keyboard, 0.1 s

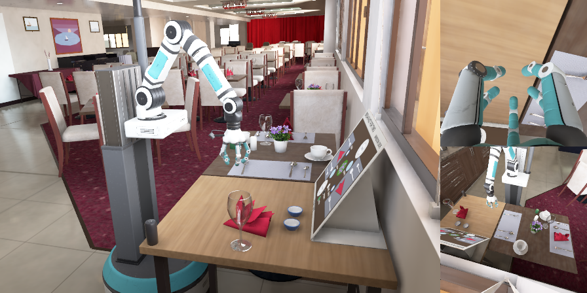R 42 535 1491, 0 100 0, 85 0 53, 58, tips 0 -37 146, 35 -11 147, 21 30 146, -22 30 146, -35 -11 146. Base. Camera 659, -1 30 95, 100 4 0

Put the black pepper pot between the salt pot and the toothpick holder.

> a8 r1 s23 x1
